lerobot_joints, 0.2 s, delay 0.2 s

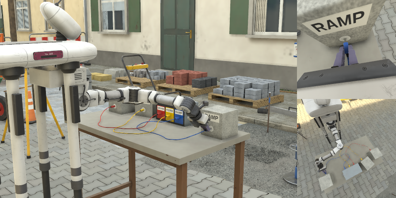R joints -3 87 92 88 138 84 -88, 824 -372 858, 70 -1 -71, -1 -100 0, 12. Torso joints 575. Base. Camera -765 -1611 1440, 67 72 -20, 73 -68 -1
{"j1.pos": -3.2, "j2.pos": 86.9, "j3.pos": 92.3, "j4.pos": 87.9, "j5.pos": 137.7, "j6.pos": 84.4, "j7.pos": -87.6, "grip.pos": 11, "t1.pos": 574.7, "forward.pos": 0.0, "left.pos": 0.0, "turn_left.pos": 0.0}

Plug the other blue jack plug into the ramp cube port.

{"j1.pos": -2.6, "j2.pos": 86.8, "j3.pos": 92.1, "j4.pos": 84.1, "j5.pos": 137.4, "j6.pos": 81.7, "j7.pos": -84.9, "grip.pos": 0, "t1.pos": 574.7, "forward.pos": 0.0, "left.pos": 0.0, "turn_left.pos": 0.0}
